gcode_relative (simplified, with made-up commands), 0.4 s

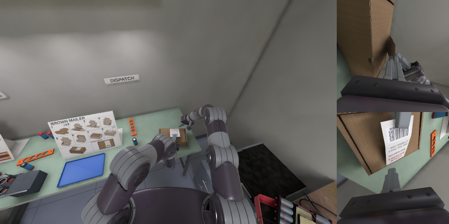R 624 -93 123, 21 52 -83, -2 85 53, 0. L 521 -46 111, 97 -18 -15, 16 0 99, 0. Base. Camera 26 -1 848, 72 1 -69, 1 -100 0

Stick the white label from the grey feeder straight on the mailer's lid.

T1 G91 G1 X-3.9 Y32.6 Z-20.5 A0.0 B0.0 C0.0 S0.3
T2 G91 G1 X-6.4 Y0.4 Z-16.8 A-0.1 B7.6 C-0.1 S12.2
